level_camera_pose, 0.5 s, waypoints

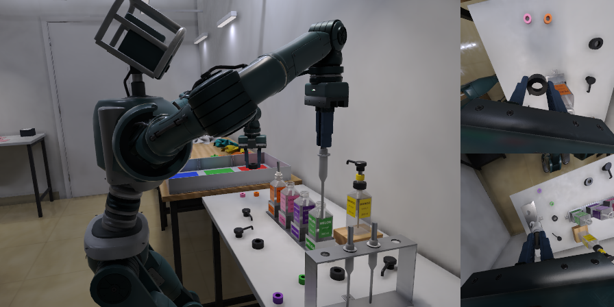R 193 131 706, 0 100 0, -16 0 99, 11. L 81 339 1344, 0 100 1, 99 0 -14, 37. Base. Camera 524, -1 21 98, 100 4 0
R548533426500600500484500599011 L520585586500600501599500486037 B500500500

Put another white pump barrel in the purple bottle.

R552529462500600500484500599000 L540567567500600501590499544000
